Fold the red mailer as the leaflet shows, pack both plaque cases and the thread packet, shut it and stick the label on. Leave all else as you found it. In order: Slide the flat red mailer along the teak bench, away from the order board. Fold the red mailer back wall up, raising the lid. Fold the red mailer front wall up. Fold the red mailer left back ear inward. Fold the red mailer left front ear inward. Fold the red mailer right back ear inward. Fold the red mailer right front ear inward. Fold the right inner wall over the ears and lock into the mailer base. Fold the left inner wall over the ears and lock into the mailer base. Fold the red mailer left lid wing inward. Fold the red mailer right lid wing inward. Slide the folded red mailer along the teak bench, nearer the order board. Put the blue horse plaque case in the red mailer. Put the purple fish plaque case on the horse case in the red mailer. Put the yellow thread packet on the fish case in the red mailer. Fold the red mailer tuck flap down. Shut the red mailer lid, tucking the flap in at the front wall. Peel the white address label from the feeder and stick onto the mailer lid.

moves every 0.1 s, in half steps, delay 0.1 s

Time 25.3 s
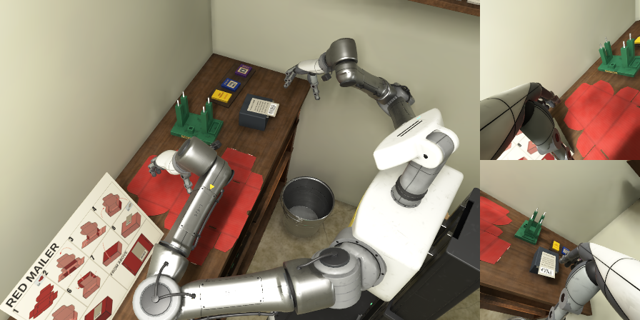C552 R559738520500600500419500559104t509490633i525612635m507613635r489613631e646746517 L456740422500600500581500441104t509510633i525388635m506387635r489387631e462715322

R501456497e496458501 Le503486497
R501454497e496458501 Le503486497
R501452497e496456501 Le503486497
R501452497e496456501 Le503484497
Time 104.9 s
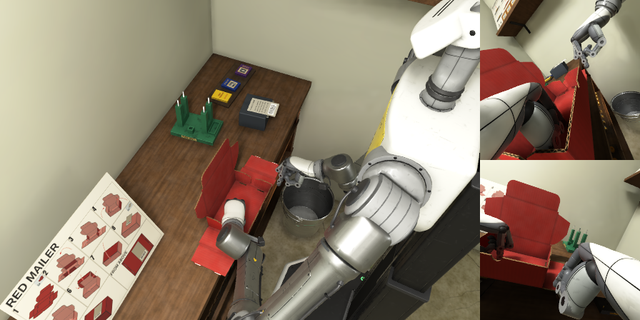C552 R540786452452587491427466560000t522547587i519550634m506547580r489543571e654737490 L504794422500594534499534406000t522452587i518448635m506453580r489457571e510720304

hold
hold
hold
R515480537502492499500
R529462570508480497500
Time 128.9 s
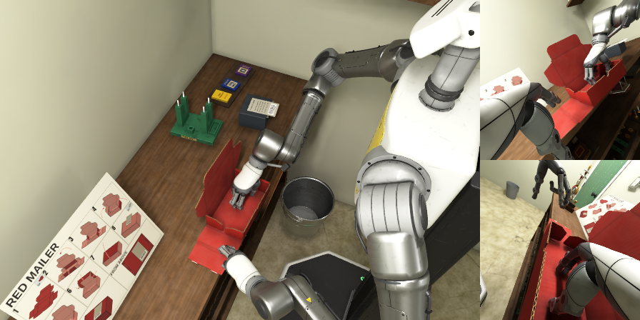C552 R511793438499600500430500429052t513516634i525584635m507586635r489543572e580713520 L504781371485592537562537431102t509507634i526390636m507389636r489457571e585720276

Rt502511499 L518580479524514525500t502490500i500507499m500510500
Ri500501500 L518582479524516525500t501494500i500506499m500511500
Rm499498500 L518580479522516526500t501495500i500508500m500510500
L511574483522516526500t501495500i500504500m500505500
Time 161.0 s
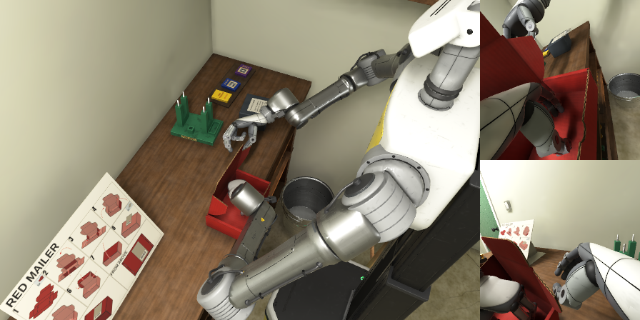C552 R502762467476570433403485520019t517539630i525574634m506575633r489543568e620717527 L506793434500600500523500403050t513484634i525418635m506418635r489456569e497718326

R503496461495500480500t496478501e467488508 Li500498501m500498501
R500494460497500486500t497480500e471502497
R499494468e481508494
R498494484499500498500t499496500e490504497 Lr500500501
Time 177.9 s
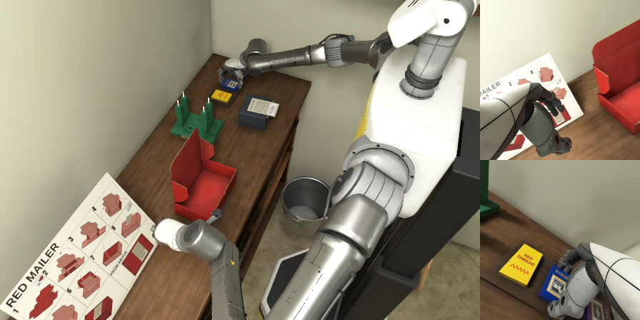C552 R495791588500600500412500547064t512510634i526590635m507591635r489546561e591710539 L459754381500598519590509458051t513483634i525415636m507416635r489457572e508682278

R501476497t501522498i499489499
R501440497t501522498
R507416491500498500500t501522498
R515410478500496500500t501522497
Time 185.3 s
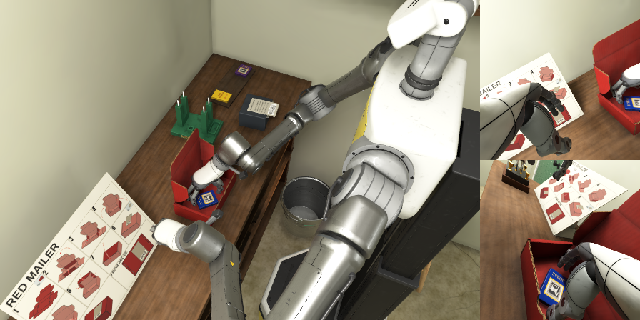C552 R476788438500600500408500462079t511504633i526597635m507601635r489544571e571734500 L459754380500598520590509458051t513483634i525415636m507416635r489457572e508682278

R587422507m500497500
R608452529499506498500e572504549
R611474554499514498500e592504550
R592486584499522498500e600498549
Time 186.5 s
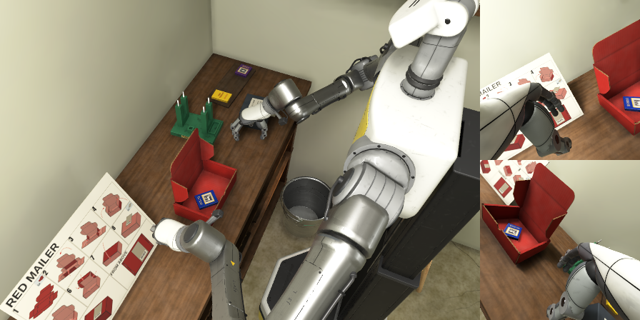C552 R513767493500600500400500509074t511506633i526596635m507596635r489544571e617724528 L459754380500598520590509458051t513483634i525415636m507416635r489457572e508682278

R508492631502526499500e530456536
R508492631503528501500e525460529
R508492631503528501500
R508492629502526499500
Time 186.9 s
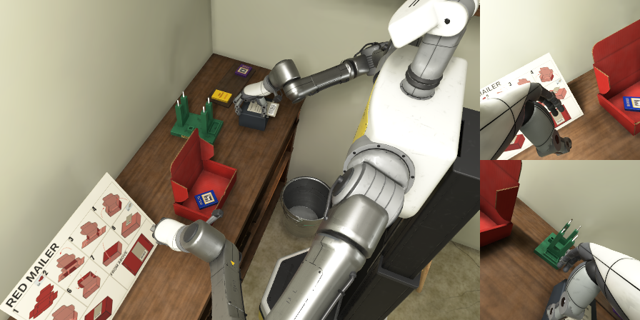C552 R515766522500600499404500529074t511506633i526596635m507596635r489544571e625715536 L459754381500598520590509458051t513483634i525415636m507416635r489457572e508682278

R505494628502526499500
R501498629503524501500
R499502628503520501500
R494508627501516502500
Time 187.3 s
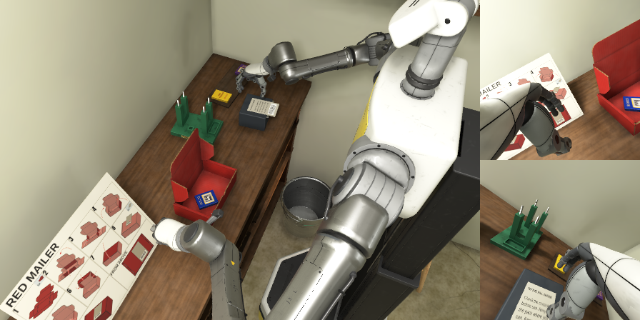C552 R515766550500600500411500546074t511506633i526596635m507596635r489544571e627708540 L459754381500598520590509458051t513483634i525415636m507416635r489457572e508682278

R489510629503514501500
R486512628502514499500
R485512626503514501500e448484516
R487512626503512501500e441486513
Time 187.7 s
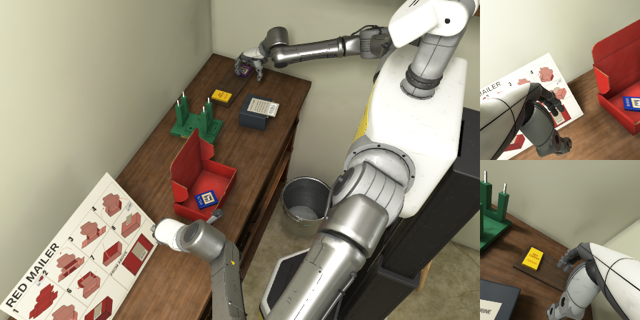C552 R513768578500600499417501555074t511506633i526596635m507596635r489544571e620704544 L459754381500598519590509458051t513483634i525415636m507416635r489457572e508682278

R487512626503512501500e431492508
R487512626503512501500
R488512615503512501500
R491506571504508501500
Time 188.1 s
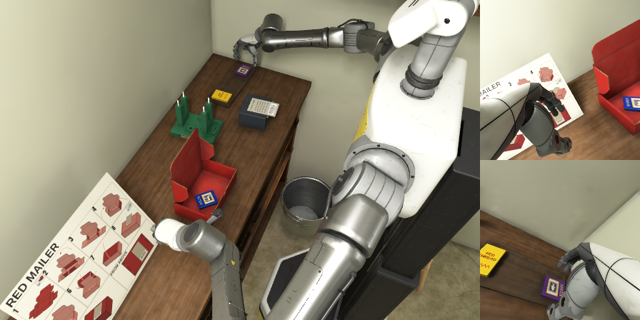C552 R510772606500600499422501563074t511506633i526596635m507596635r489544571e606701546 L459754381500598519590509458051t513483634i525415636m507416635r489457572e508682278

R497500520
hold
R502498495502500499500
R501498497
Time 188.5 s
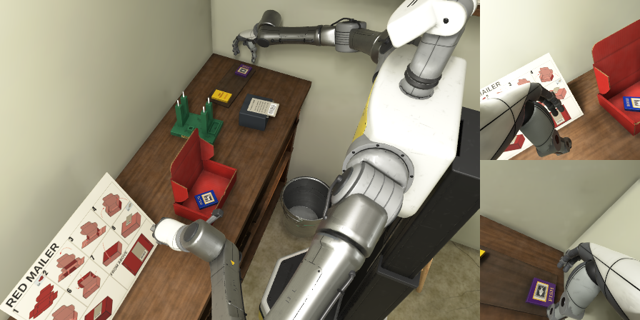C552 R509772612500600500424500565074t511506633i526596635m507596635r489544571e599700546 L459754381500598519590509458051t513483634i525415636m507416635r489457572e508682278

hold
hold
hold
R502498495
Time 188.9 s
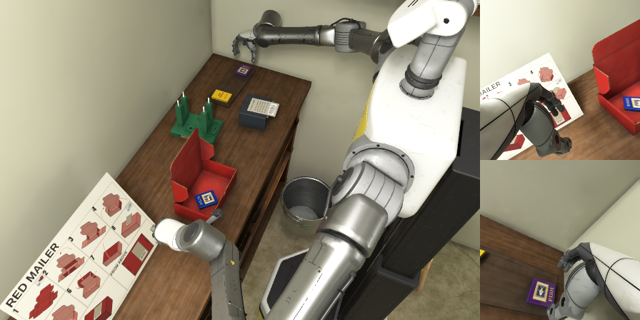C552 R509772612500600500424500565074t511506633i526596635m507596635r489544571e599700546 L459754381500598519590509458051t513483634i525415636m507416635r489457572e508682278

hold
R501496496
hold
R501498497
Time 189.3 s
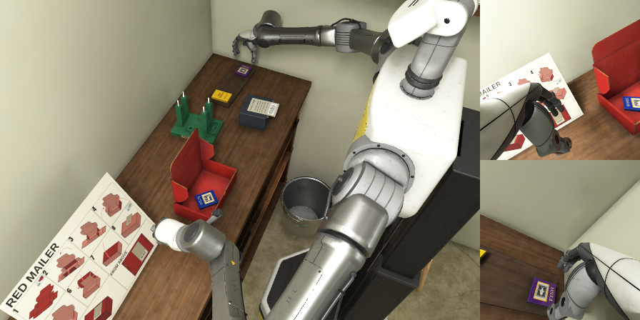C552 R509772612500600500424500565074t511506633i526596635m507596635r489544571e599700546 L459754381500598519590509458051t513483634i525415636m507416635r489457572e508682278

hold
R501514497
R499550498
R499572498
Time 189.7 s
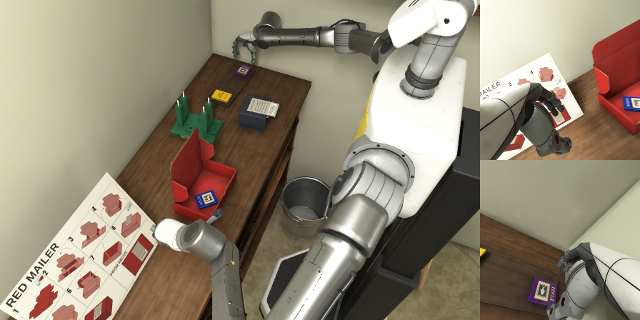C552 R509775612500600500424500565074t511506633i526596635m507596635r489544571e598701546 L459754381500598519590509458051t513483634i525415636m507416635r489457572e508682278

R500570500500502500500
R500554500
R501540497
R501524497
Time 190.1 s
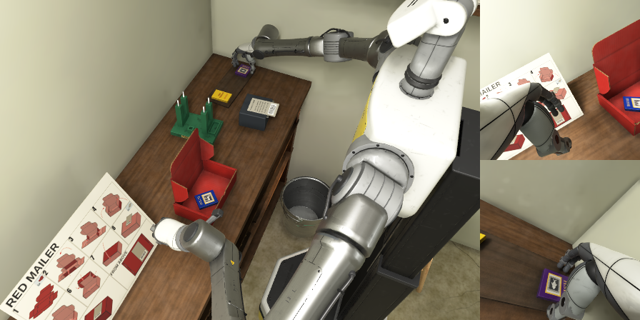C552 R508789612500600499424501565074t511506633i526596635m507596635r489544571e589706541 L459754381500598519590509458051t513483634i525415636m507416635r489457572e508682278

R501508497
hold
hold
R504498499t500503500i500498500m500499500
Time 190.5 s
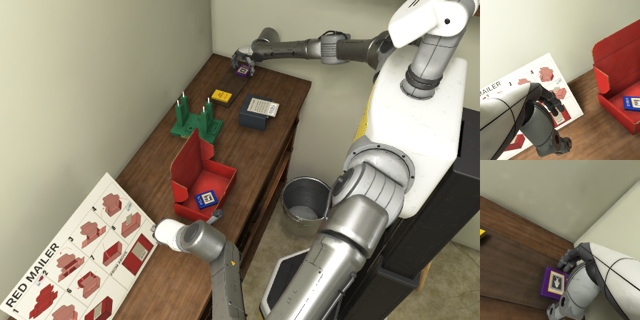C552 R508791612500600500424500565073t511506633i526596635m507595635r489544571e586708539 L459754380500598520590509458051t513483634i525415636m507416635r489457572e508682278

R504494499t501506500i500494500m500495500
Rt501509500i500491500m500492500
Rt502510500i500489500m500489500
Rt502511500i500489500m500489500
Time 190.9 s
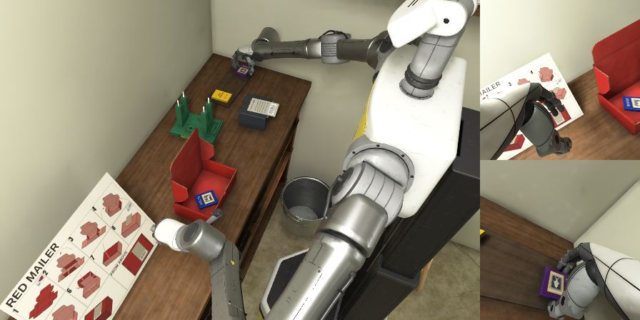C552 R508791612500600500424500565060t512513633i526589635m507589635r489544571e587707539 L459754381500598519590509458051t513483634i525415636m507416635r489457572e508682278

Rt500503500i500499500m500499500
Rt500510499i499499500m500497499r500500498
R501496497t501518498i499496499m500494498r500500497
Rt501518498i499493499m500491498r500500497
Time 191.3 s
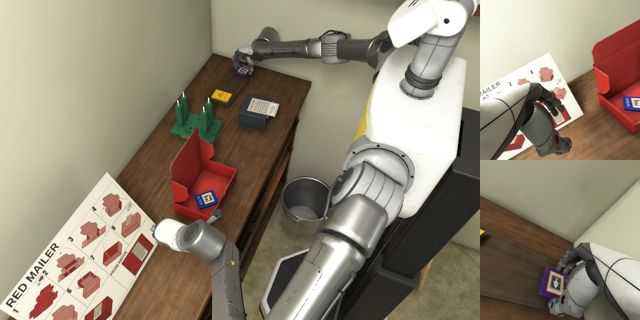C552 R508791612500600500424500565053t513516634i525584635m507588635r489544570e587707539 L459754381500598519590509458051t513483634i525415636m507416635r489457572e508682278

Rt501519497i499490498m500487497r500500497
Rt501519497i499489499m500486497r500500497
Rt501519497r500500497
Rt501520497r500501497
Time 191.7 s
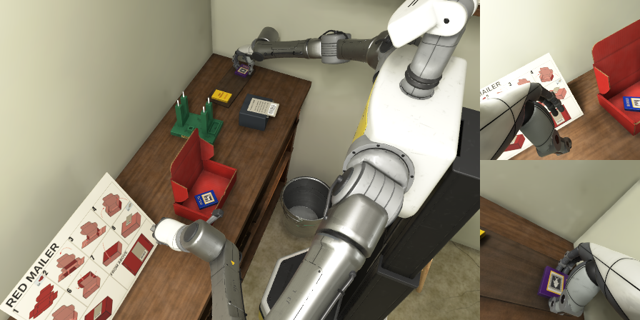C552 R508791612500600500424500565051t513518634i525583635m507587635r489544567e587707539 L459754381500598519590509458051t513483634i525415636m507416635r489457572e508682278

Rt501520497i499491499r500501497
R503496497t501521497m499488498r500501497
Rt501521497r500501497
Rt501521497
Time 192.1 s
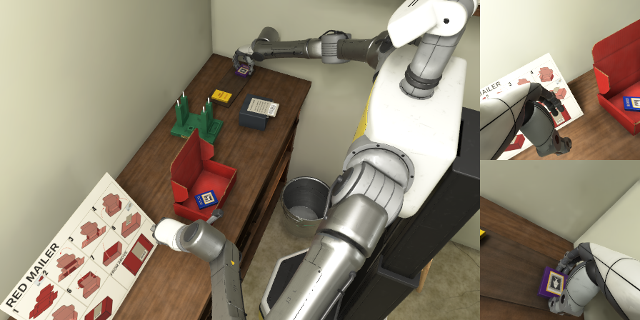C552 R508791612500600500424500565051t513517634i525582635m507586635r489545563e587707539 L459754381500598519590509458051t513483634i525415636m507416635r489457572e508682278

Rt500521496r500501499
Rt500521496r500501499
Rt500521496
R501476497t500521496
R501442497t500521496
R506418492t500520496m500488497
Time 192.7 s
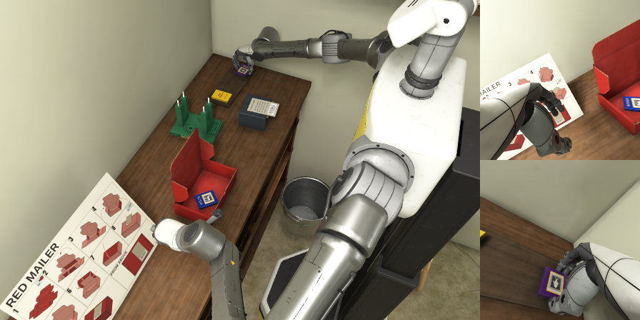C552 R508789612500600500424500565051t513517634i525583635m506586635r489546560e589707540 L459754381500598519590509458051t513483634i525415636m507416635r489457572e508682278

R508412476500498500500t500520496
R509426448500494500500t500520496e568472525
R513452411500488500500t499521496e575486514
R515474386498486501500t499521496e573500502
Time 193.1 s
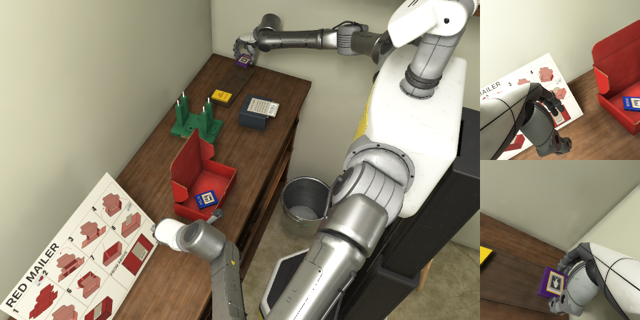C552 R509772607500600501423499564051t513517634i525582635m506586635r489546560e603701546 L459754381500598519590509458051t513483634i525415636m507416635r489457572e508682278

R516484378498484501500t499521496
R518490377497484499500t499521496
R518490377496484499500t499521496
R515488376496484499500t499521496
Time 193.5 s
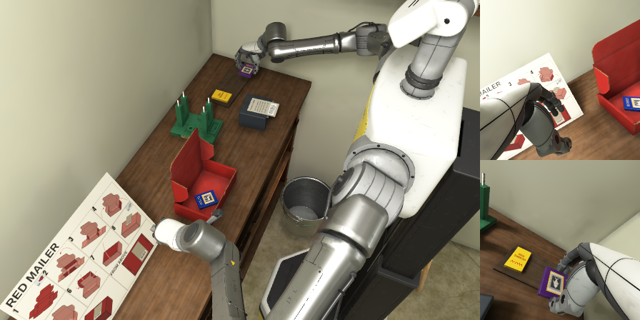C552 R512768582500600502417499555051t513517634i525582635m506586635r489546560e619702545 L459754381500598520590509458051t513483634i525415636m507416635r489457572e508682278

R515488376497484499500t499521496i500492498
R513490376497484499500t499521496
R511494377497482499500t499521496
R506498375497478499500t498521496i500492499
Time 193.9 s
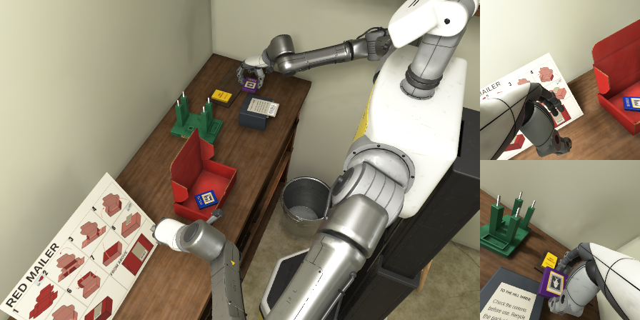C552 R515765555500600501411499545051t513517634i526582635m507586635r489546560e626705542 L459754381500598519590509458051t513483634i525415636m507416635r489457572e508682278

R502504374497476499500t498521496e495522485
R498506375497476499500t498521496e486524486
R496506376498474501500t498520496
R496506376498474501500t498521496i499492499
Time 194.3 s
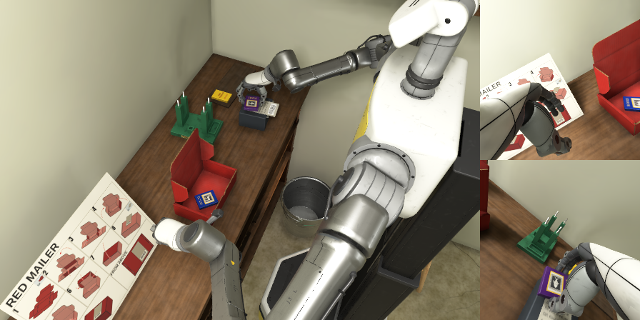C552 R516765532500600501405500532051t513517634i526582635m507586635r489546560e627710539 L459754381500598519590509458051t513483634i525415636m507416635r489457572e508682278

R496506376497474499500t498521496
R496506376499474498500t498521496
R497504378500474500500t498521496
R497504378498474501500t498521496
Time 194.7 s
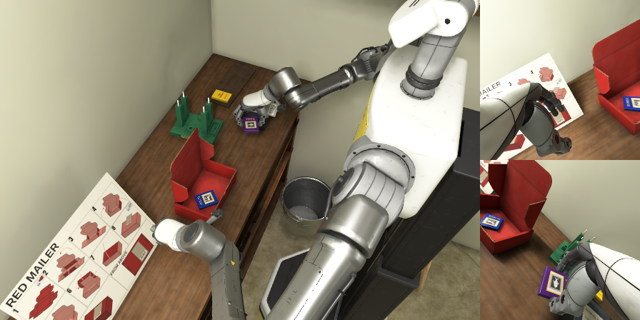C552 R514767502500600501401500511051t513517634i526582635m507586635r489546560e621719533 L459754381500598519590509458051t513483634i525415636m507416635r489457572e508682278

R498504380497476499500t498521496e453534468
R491504380497476499500t498521496e441534466
R481506381500474500500t498521496e433534460
R471506383500472500500t498521496
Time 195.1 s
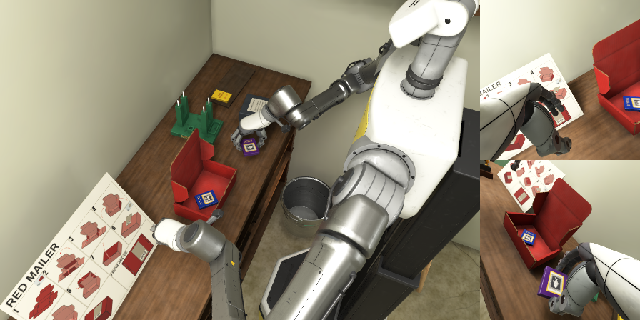C552 R512768475500600501400500492051t513517634i526582635m507586635r489546560e611727525 L459754380500598519590509458051t513483634i525415636m507416635r489457572e508682278

R462504386498474501500t498521496
R454504389498474501500t498521496
R449504393498474501500t498521496
R433506413498480501500t498521496
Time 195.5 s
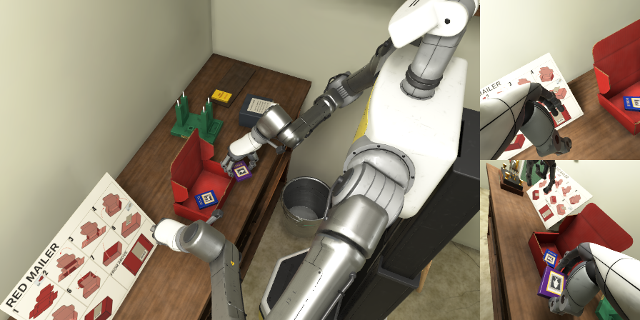C552 R504770450500600501404500472051t513517634i526582635m507586635r489546560e593734514 L459754380500598519590509458051t513483634i525415636m507416635r489457572e508682278

R409508447498488501500t498521496
R401520478498494501500t498521496
R406542499498498501500t497521496e434484477
R435542508t497521496
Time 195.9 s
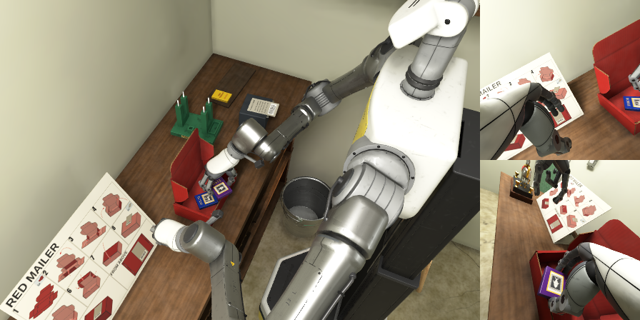C552 R488772437500600501407501462051t513517634i526582635m507586635r489546560e574733505 L459754380500598520590509458051t513483634i525415636m507416635r489457572e508682278

R473520508t497521496
Rt497521496
R503498503t497521496
Rt497521496
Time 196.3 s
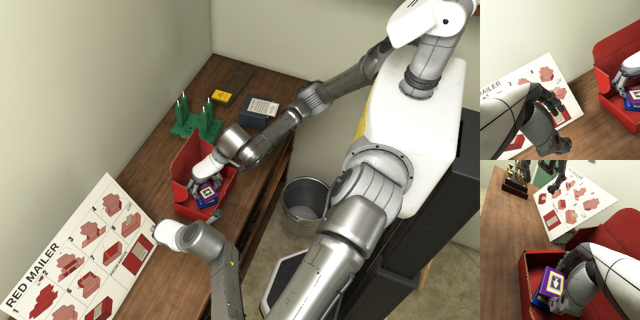C552 R477779437501600501408501462051t513517634i526582635m507586635r489546560e568732502 L459754380500598520590509458051t513483634i525415636m507416635r489457572e508682278

R501512504t497521496
R499534503t497521496
R501542502t497521496
R503534501t497521496
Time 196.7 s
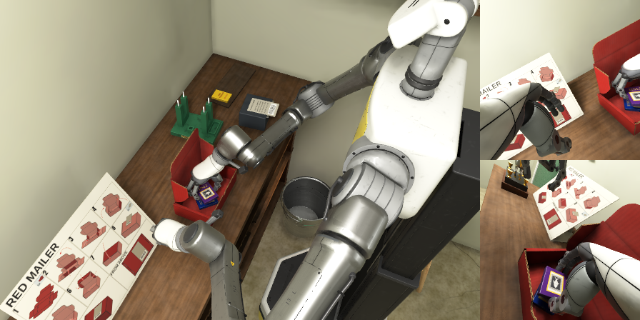C552 R476782438500600500408500462051t513517634i526582635m507586635r489546560e569733501 L459754380500598520590509458051t513483634i525415636m507416635r489457572e508682278

R503524503t497521496
R501520504t497521496
R501516502t497521496
Rt497521496
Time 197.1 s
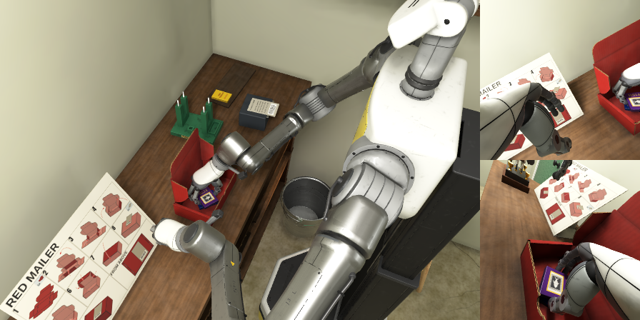C552 R476788438500600500407500462051t513517634i526582635m507586635r489546560e570734500 L459754380500598520590509458051t513483634i525415636m507416635r489457572e508682278

Rt497521496
Rt497521496
Rt497521496
Rt498511499i500496500m500494499
Rt500501500i500499500m500499500
Rt500499500i500501500m500501500
hold
Rt500500499i500501500m500501500
Rt500499500i500501500m500501500
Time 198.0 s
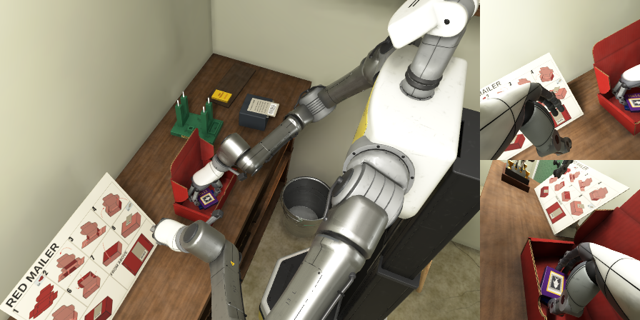C552 R476790438500600500407500462055t513515634i526584635m507588635r489546560e570734499 L459754380500598520590509458051t513483634i525415636m507416635r489457572e508682278

Rt499496500i500506500m500505500r500500501
Rt499493500i500508500m500507500r500498505
Rt499495500m500505500r500499506
Rt500498500m500501500r500499506
Rr500499506
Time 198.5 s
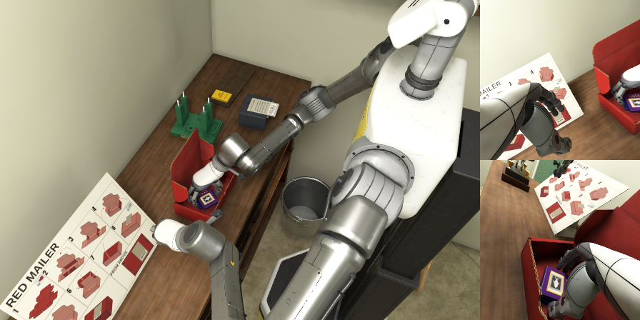C552 R476790438500600500407500462068t512509634i526591635m507594635r489545564e571734499 L459754380500598520590509458051t513483634i525415636m507416635r489457572e508682278

hold
Rm500499500r500499503
hold
Rr500500501
hold
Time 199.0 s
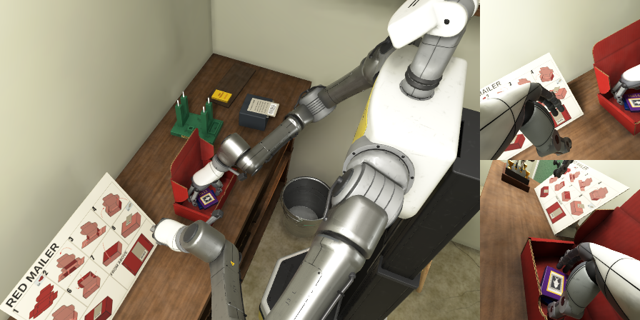C552 R476790438500600500407500462067t512509634i526592635m507593635r489544570e571734499 L459754380500598520590509458051t513483634i525415636m507416635r489457572e508682278

hold
hold
hold
R503500503
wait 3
R510446499t500497500i499504500m500503500
R525398498t499494500i499507500m500506500
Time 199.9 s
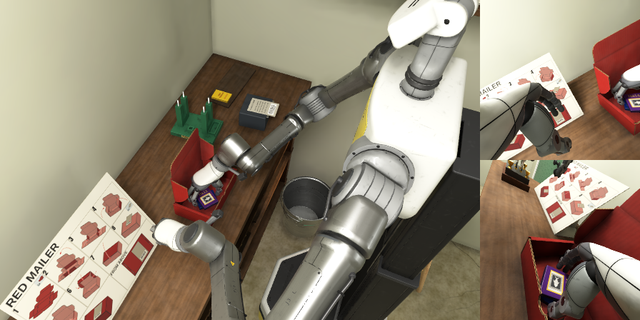C552 R476790438500600500407500462067t512509634i526592635m507593635r489544571e571734499 L459754380500598520590509458051t513483634i525415636m507416635r489457572e508682278

R560406502t498491500i500510500m500509500e519488540
R597440510t498491500i500509500m500509500e551500543
R610466535499504498500e581506548
R606480560499510498500e595502551
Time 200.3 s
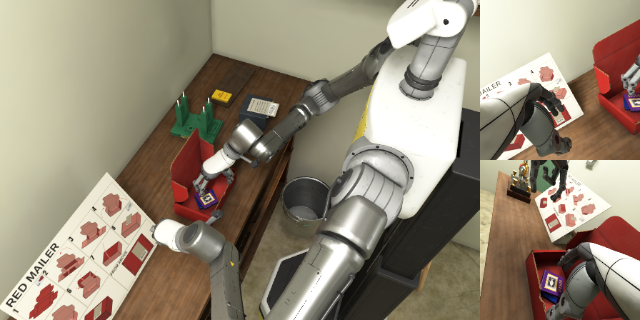C552 R485774438499600500407499462083t511502634i526601635m507600635r489544571e577733507 L459755380500598520590509458051t513483634i525415636m507416635r489457572e508682278

R586488586499516498500t500499500e594490556
R564492607501522497500m500501500e590478557
R550494616501524497500e584470557
R543492621502524499500e580464557
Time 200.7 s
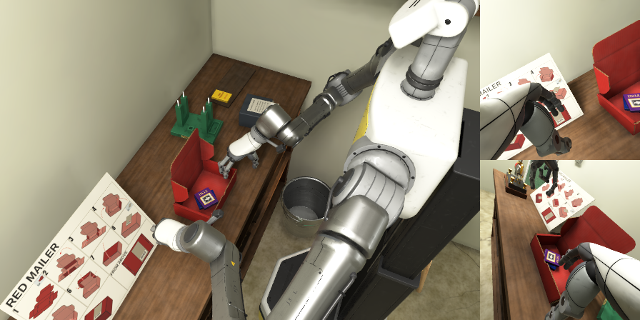C552 R506769456499600500404499473091t510497634i525605635m507605635r489544571e598732519 L459754380500598520590509458051t513483634i525415636m507416635r489457572e508682278

R534492624500524500500
R523490625500522500500
R515490626502520499500
R511492626502522499500
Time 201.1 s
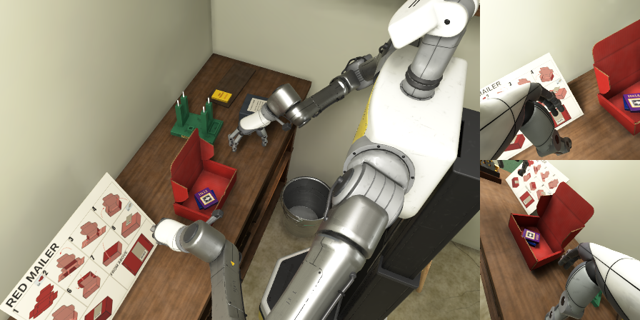C552 R513767482499600500400499490092t510497634i525605635m507605635r489544571e614723530 L459754380500598520590509458051t513483634i525415636m507416635r489457572e508682278

R508490624500522500500
R510490624500522500500
R511490626502520499500
R508490624502520499500e521448531
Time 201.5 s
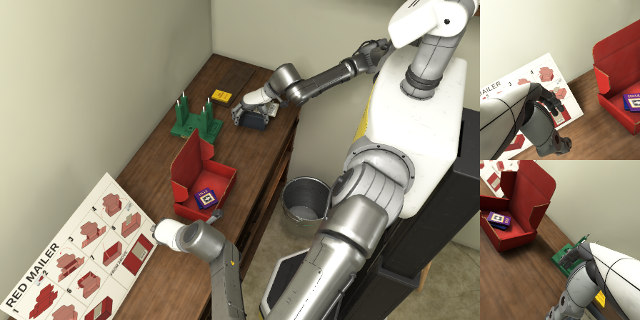C552 R515766506500600500400500504092t510497634i525605635m507605635r489544571e624712538 L459754381500598520590509458051t513483634i525415636m507416635r489457572e508682278

R495492623500520500500e505458526
R477496621501520502500e485474518
R452504610503518501500e455492512
R431508599502516499500
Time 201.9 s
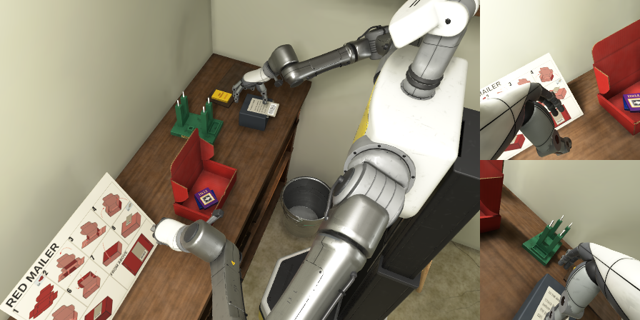C552 R514765537500600499402500521092t510497634i525605635m507605635r489544571e625703544 L459754381500598520590509458051t513483634i525415636m507416635r489457572e508682278

R419512588502514499500
R414512586503512501500
R414512586503512501500
R420510579503512501500
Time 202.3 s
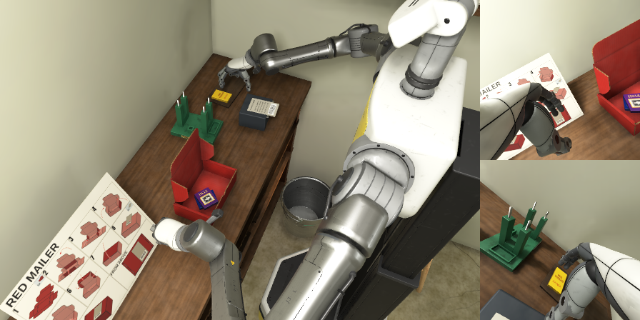C552 R497768558501600499405501531092t510497634i525605635m507605635r489544571e608703545 L459754381500598519590509458051t513483634i525415636m507416635r489457572e508682278

R451506547
R483500512
hold
hold
